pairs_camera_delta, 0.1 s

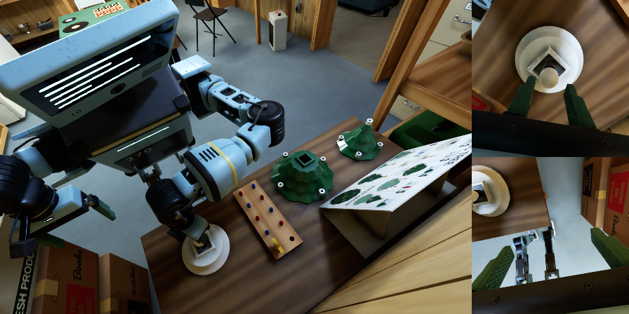R -352 168 504, 13 61 78, -85 47 -22, 110. L -112 217 606, 13 61 78, 85 34 -41, 42. Base. Camera 727, -13 -61 -78

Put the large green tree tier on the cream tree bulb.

R: position x=+0 y=+0 z=+0 | L: position x=+25 y=-27 z=-3 rotation rx=-1.6 ry=-7.8 rz=-10.1 grip=+33 | base forward=+0 left=+0 turn_left=+0.0
